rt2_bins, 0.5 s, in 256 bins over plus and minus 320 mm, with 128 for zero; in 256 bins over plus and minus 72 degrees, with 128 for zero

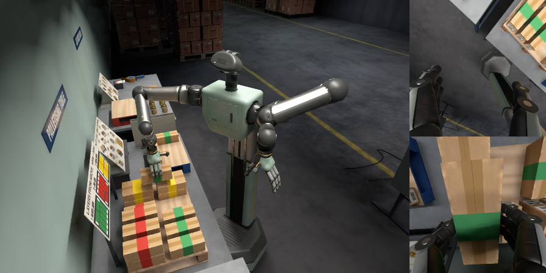R 405 -311 313, 0 1 -100, 57 82 0, 66, tips 0 -43 145, 23 41 147, 0 41 147, -23 41 147. L 332 353 551, 0 0 -100, 0 -100 0, 126, tips 0 76 145, 23 -74 147, 0 -74 147, -23 -74 147. Base. Camera 1154 714 1364, -64 -53 -55, -62 78 -3

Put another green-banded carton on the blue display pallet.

0 108 76 127 128 128 128 150 128 128 128 128 128 128 128 128 128 128 128 128 128 128 128 128 128 128 0 128 128 128 128 128 128 128 128 128 128 128 128 128 128 128
